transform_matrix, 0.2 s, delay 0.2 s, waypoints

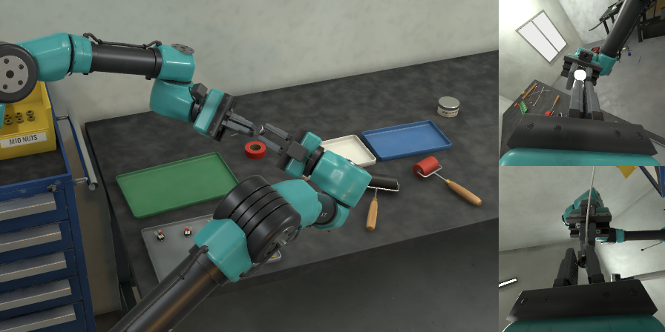R 715 -117 356, -20 93 31, -69 9 -71, 17. L 699 -76 362, 18 -98 -12, -74 -5 -67, 3. Camera -371 -920 1291, 63 49 -60, 62 -78 1
right matrix: 0.692 -0.694 -0.200 0.715 0.357 0.088 0.930 -0.117 -0.628 -0.715 0.308 0.356; gripper: 0.017
left matrix: -0.652 -0.737 0.179 0.699 -0.207 -0.054 -0.977 -0.076 0.729 -0.674 -0.117 0.362; gripper: 0.003

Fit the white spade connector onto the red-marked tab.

right matrix: 0.692 -0.694 -0.199 0.715 0.355 0.086 0.931 -0.115 -0.629 -0.715 0.306 0.355; gripper: 0.000
left matrix: -0.647 -0.744 0.169 0.697 -0.198 -0.050 -0.979 -0.087 0.737 -0.667 -0.114 0.367; gripper: 0.000
